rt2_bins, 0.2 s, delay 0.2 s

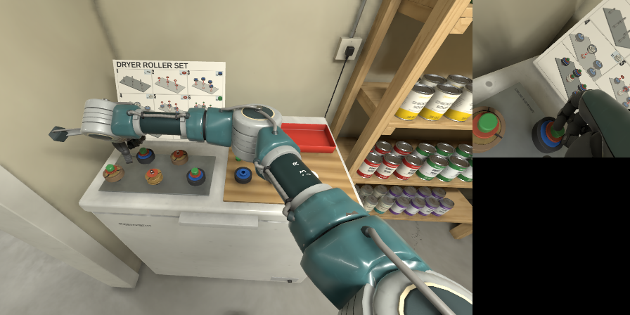R 669 57 105, 0 0 -100, 99 -15 -1, 19, tips 17 23 107, 17 71 108, 6 44 74, -10 40 66, -22 39 60. Base. Head -26 46. Camera 127 -38 551, 62 -31 -72, -45 -90 0

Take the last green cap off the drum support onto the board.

0 128 145 117 128 128 128 204 128 128 128 128 128 128 128 128 128 128 128 128 128 128 128 128 128 128 128 128
